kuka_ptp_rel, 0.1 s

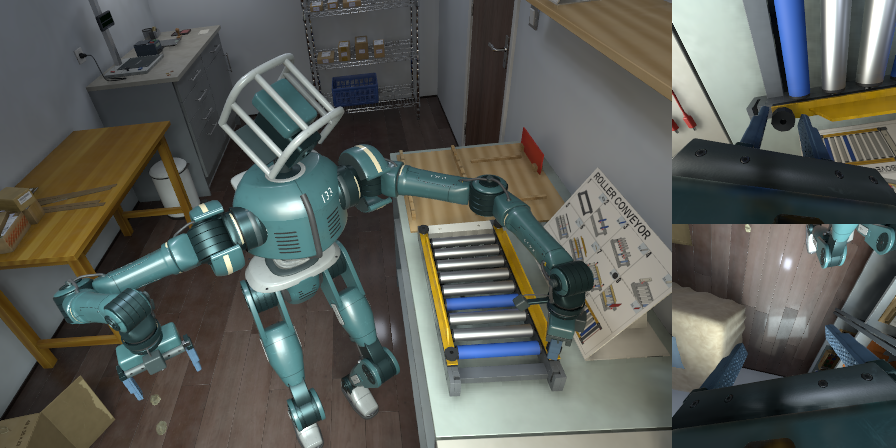R joints 135 100 -111 126 -81 114 -150, 279 -420 202, 0 0 -100, 0 100 0, 110. L joints 89 39 -91 55 -90 88 -126, 599 343 93, 0 1 -100, -60 80 0, 42. Torso joints 342. Base. Camera 964 -299 972, -73 32 -61, 48 87 -12

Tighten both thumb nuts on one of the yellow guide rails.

L: PTP_REL {A1 1.26, A2 -0.50, A3 0.31, A4 0.79, A5 0.21, A6 1.45, A7 1.28}
